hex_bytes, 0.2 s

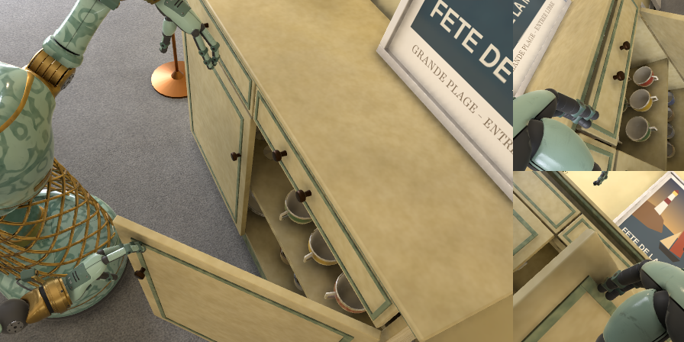R -201 777 318, 60 69 41, 57 -73 39, 81, tips 13 -8 104, 17 87 105, 3 88 105. L -94 523 628, 0 100 0, -94 0 35, 81, tips 13 10 103, 18 -89 104, 3 -89 105. Camera 1401, 6 82 57, 100 -7 0

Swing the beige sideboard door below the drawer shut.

8C08D88DB7FF7C48340008008008008008008008008008007FA7FF802800800800000800800800800800800800800800
